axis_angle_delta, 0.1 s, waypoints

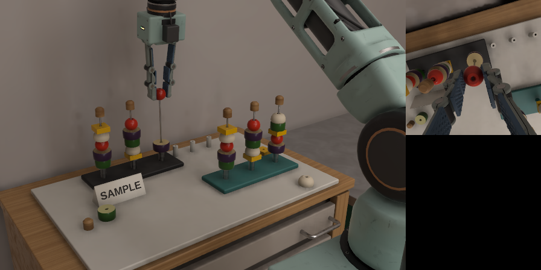R 697 0 213, 11 1 -99, 6 -100 0, 29. Base. Camera -242 476 517, 78 -50 -37, -54 -84 0

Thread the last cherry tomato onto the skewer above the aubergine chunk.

position: 0.0 0.0 0.0; gripper: 4.1
base: 0.1 0.1 0.0
